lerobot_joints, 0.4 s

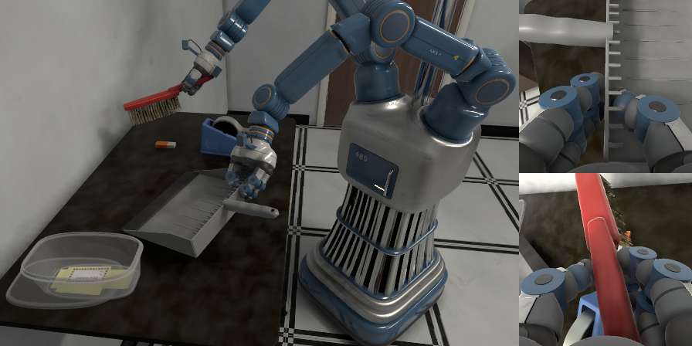R joints 15 22 -14 105 78 10 22, 568 -414 946, 73 -5 -68, -46 -77 -44, 9, tips 0 -17 114, 15 18 117, -15 11 115. L joints -36 68 -18 74 108 -43 17, 662 -7 852, 66 37 -66, 45 -89 -5, 0, tips 0 11 115, 15 -7 118, -15 -9 119. Torso joints 90. Camera 1044 544 1359, -50 -65 -57, -79 61 0
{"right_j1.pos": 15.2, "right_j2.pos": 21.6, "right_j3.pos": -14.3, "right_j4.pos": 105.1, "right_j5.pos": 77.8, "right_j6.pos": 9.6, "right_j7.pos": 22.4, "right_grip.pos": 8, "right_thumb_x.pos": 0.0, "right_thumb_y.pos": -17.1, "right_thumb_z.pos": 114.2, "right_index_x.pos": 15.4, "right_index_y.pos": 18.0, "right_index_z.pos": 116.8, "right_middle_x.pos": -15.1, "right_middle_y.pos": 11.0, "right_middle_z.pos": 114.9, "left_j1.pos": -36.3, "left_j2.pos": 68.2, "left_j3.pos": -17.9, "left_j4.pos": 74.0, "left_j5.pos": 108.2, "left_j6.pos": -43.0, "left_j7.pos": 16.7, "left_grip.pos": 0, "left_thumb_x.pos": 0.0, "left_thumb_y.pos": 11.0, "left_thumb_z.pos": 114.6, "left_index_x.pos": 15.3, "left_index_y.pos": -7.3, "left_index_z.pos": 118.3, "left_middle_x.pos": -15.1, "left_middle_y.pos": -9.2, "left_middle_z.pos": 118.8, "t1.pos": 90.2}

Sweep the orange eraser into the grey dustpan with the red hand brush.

{"right_j1.pos": 31.0, "right_j2.pos": 22.3, "right_j3.pos": -14.9, "right_j4.pos": 103.5, "right_j5.pos": 70.6, "right_j6.pos": 31.2, "right_j7.pos": 10.4, "right_grip.pos": 0, "right_thumb_x.pos": 0.0, "right_thumb_y.pos": 0.0, "right_thumb_z.pos": 101.2, "right_index_x.pos": 13.5, "right_index_y.pos": -3.5, "right_index_z.pos": 102.3, "right_middle_x.pos": -14.8, "right_middle_y.pos": 8.9, "right_middle_z.pos": 113.9, "left_j1.pos": -36.6, "left_j2.pos": 68.0, "left_j3.pos": -18.3, "left_j4.pos": 74.7, "left_j5.pos": 107.7, "left_j6.pos": -42.5, "left_j7.pos": 17.7, "left_grip.pos": 0, "left_thumb_x.pos": 0.0, "left_thumb_y.pos": -7.3, "left_thumb_z.pos": 99.8, "left_index_x.pos": 15.4, "left_index_y.pos": 7.7, "left_index_z.pos": 108.1, "left_middle_x.pos": -15.1, "left_middle_y.pos": 9.8, "left_middle_z.pos": 105.7, "t1.pos": 90.7}
